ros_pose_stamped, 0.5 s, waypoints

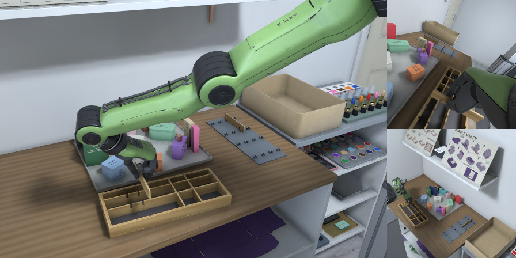R 412 -493 113, -4 -15 -99, -100 8 3, 0, tips 15 40 124, 22 55 125, 4 55 125, -10 40 66. Base. Camera 671 231 662, -44 -76 -48, -87 49 2
pose: {position: {x: 0.4120, y: -0.4931, z: 0.1126}, orientation: {x: 0.677, y: -0.732, z: 0.043, w: 0.068}}
gripper: {position: 0.0003}
thumb: {thumb_x: 0.0147, thumb_y: 0.0397, thumb_z: 0.1243}
index: {index_x: 0.0222, index_y: 0.0551, index_z: 0.1248}
middle: {middle_x: 0.0036, middle_y: 0.0549, middle_z: 0.1251}
ring: {ring_x: -0.0102, ring_y: 0.0401, ring_z: 0.0664}
base: {forward: 0.0000, left: 0.0000, turn_left: 0.000}

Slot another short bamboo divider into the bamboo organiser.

pose: {position: {x: 0.4129, y: -0.4930, z: 0.0666}, orientation: {x: 0.676, y: -0.732, z: 0.044, w: 0.069}}
gripper: {position: 0.0000}
thumb: {thumb_x: 0.0148, thumb_y: 0.0450, thumb_z: 0.1228}
index: {index_x: 0.0218, index_y: 0.0516, index_z: 0.1235}
middle: {middle_x: 0.0039, middle_y: 0.0515, middle_z: 0.1235}
ring: {ring_x: -0.0094, ring_y: 0.0401, ring_z: 0.0660}
